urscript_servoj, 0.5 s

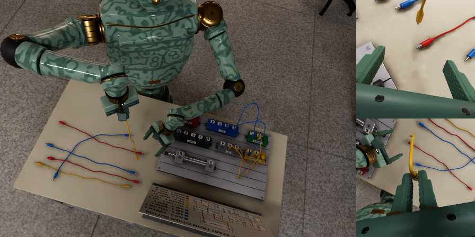R joints 135 40 -107 110 148 -103 82, 419 -164 1232, 11 3 -99, 26 -96 0, 10. L joints 63 19 -87 98 69 -62 30, 435 -69 909, 21 -53 -82, -93 -37 0, 88. Torso joints 389. Base. Camera 831 -144 2083, -39 17 -90, 23 97 9
servoj([2.3531, 0.6978, -1.8729, 1.9229, 2.5893, -1.7946, 1.4374]) # right
rq_move(231) # right
servoj([1.1026, 0.3339, -1.5127, 1.7083, 1.1998, -1.0840, 0.5222]) # left
rq_move(51) # left
set_torso([0.389])
set_base([0.000, 0.000, 0.0000])

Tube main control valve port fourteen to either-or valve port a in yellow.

servoj([2.3535, 0.6968, -1.8726, 1.9230, 2.5894, -1.7943, 1.4380]) # right
rq_move(255) # right
servoj([1.1245, 0.0409, -1.5195, 1.3126, 1.2785, -1.0797, 0.4082]) # left
rq_move(125) # left
set_base([0.000, 0.000, 0.0004])
